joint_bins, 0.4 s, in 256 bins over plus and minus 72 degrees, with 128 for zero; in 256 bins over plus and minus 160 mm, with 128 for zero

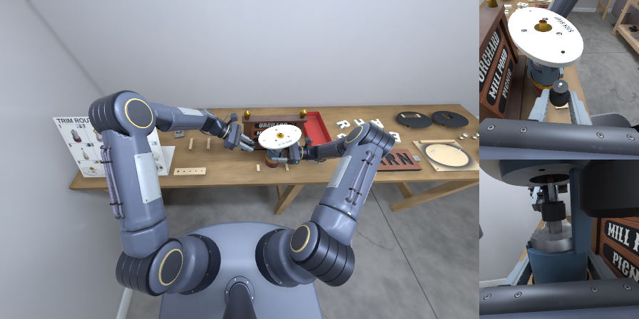R joints 30 64 -3 78 59 89 30, 503 -198 87, 11 99 -3, 99 -11 0, 77. L joints -11 51 1 87 45 55 61, 488 -78 165, -16 -81 -56, -98 20 0, 30. Torso joints 587. Base. Head -3 56. Camera 44 -5 728, 55 -3 -83, -6 -100 0

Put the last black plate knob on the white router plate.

128 128 128 128 128 128 128 156 122 130 130 127 130 121 131 1 128 128 128 128 128 128
